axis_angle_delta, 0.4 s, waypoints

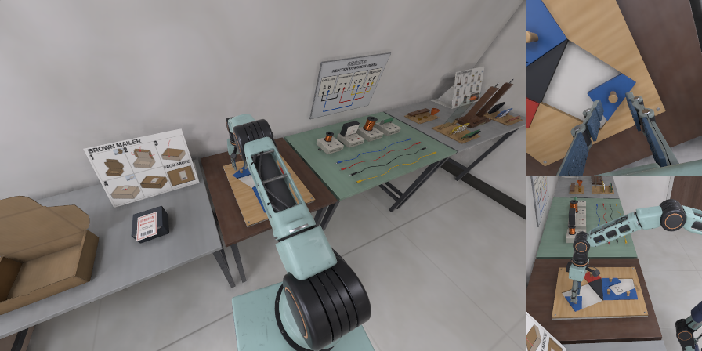R 737 44 66, 12 -2 -99, 11 99 0, 45. Base. Camera -3 114 752, 67 -18 -72, -26 -96 0

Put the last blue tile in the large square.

position: 0.1 -0.2 -3.0; rotation: -0.17 -0.72 -0.68 0.7
